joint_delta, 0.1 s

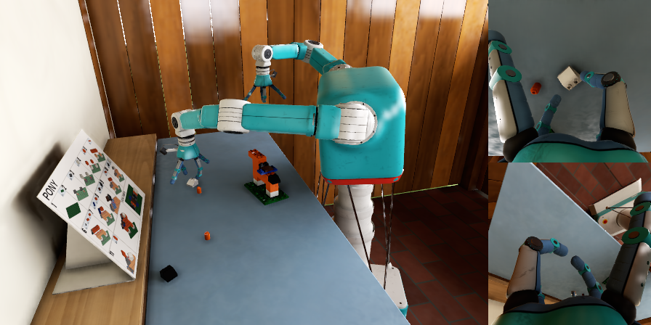R joints 81 88 -58 119 105 -95 -55, 396 -345 199, 1 0 -100, -29 96 0, 11, tips 0 -13 111, 96 0 108, 0 12 111, -92 0 112. L joints 99 23 -100 49 -68 73 18, 603 100 46, 0 -1 -100, 91 -40 0, 46, tips 0 30 123, 96 0 109, 0 -29 123, -96 0 109. Torso joints 304. Base. Camera 126 1216 651, 21 -88 -43, -98 -21 -5

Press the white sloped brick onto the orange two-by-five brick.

R500500500500500500500501t500500500i500500500m500500500r497500497 L484488494489491484494501t500500500i499500501m500500500r500500500 B500500500
